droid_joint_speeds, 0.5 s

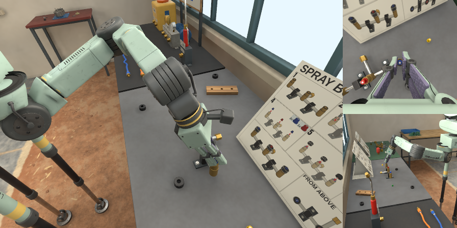R joints -35 108 81 113 91 76 -58, 719 -226 911, 40 -18 -90, -42 -91 0, 10. Torso joints 576. Base. Camera 575 -465 1313, 12 73 -68, 97 -23 -8

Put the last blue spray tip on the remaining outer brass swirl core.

[0.00, -0.01, 0.02, 0.01, 0.02, -0.02, -0.01, 1.00, 0.000, 0.000, 0.000, 0.000]
